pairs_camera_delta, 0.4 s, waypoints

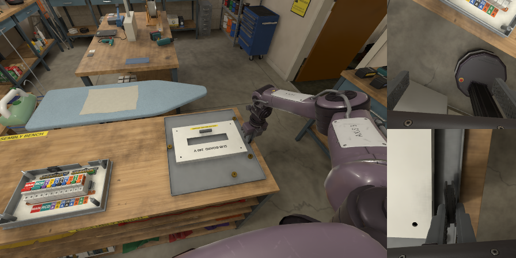R 289 53 865, 0 66 75, 95 -24 20, 10. L -513 200 324, 0 66 75, 84 -41 36, 110. Base. Head -21 49. Camera 1597, 0 -66 -75

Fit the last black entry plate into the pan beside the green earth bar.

R: position x=+1 y=-59 z=-70 rotation rx=-0.1 ry=+0.0 rz=+0.1 grip=-10 | L: position x=+0 y=+0 z=-1 | base forward=+0 left=+0 turn_left=+0.0
